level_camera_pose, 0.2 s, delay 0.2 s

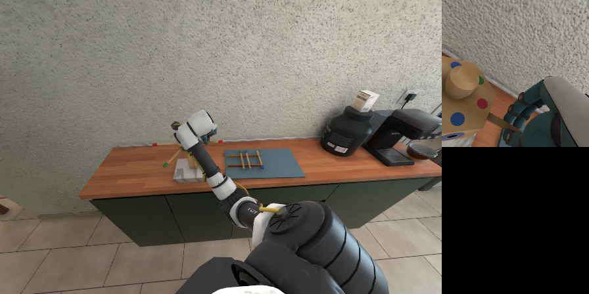R -71 439 565, 4 99 14, 2 -14 99, 4, tips 15 36 124, 23 54 125, 6 56 125, -10 43 56, -22 42 51. Base. Head -44 40. Camera 659, 0 65 76, 100 0 0
R482610391504599514502486599004t500500500i500500500m500500500r500500500l500500500 B500500500 E500500

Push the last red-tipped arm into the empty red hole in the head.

R483610391502599514503486599009t500497500i501503500m500503500l501499501
